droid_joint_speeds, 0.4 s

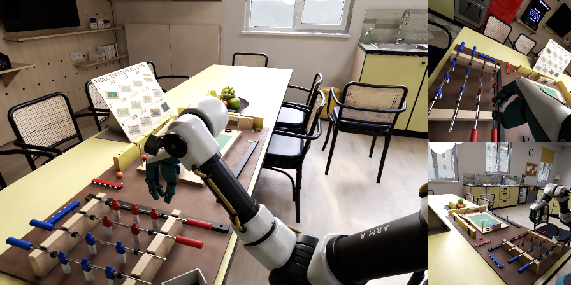R joints 34 11 113 8 -106 18, 535 -280 905, -1 10 -100, 97 -23 -3, 12, tips 15 33 125, 24 60 126, 6 60 125, -10 40 66, -21 39 59. Torso joints 266. Base. Camera 204 114 1286, 41 -80 -45, -89 -46 0

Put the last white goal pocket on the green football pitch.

[0.00, 0.01, -0.01, 0.01, 0.01, 0.00, 0.87, 0.000, 0.000, 0.000, 0.000, 0.000, 0.000, 0.000, 0.000, 0.000, 0.000, 0.000, 0.000, 0.000, 0.000, 0.000, 0.000, -0.090, 0.186, 0.000]
